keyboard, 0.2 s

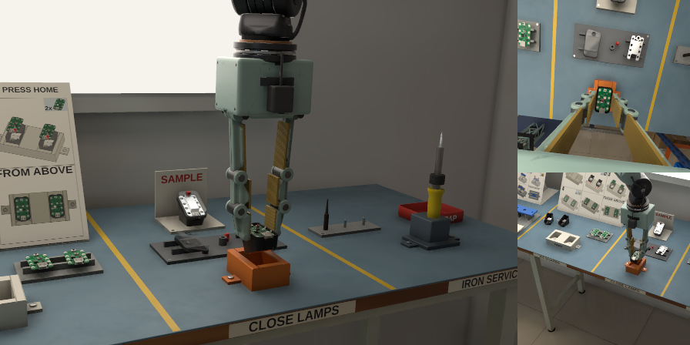R 9 259 861, 0 100 0, 89 0 46, 37. Camera 350, 1 21 98, 100 -4 0

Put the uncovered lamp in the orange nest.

> f12 x4
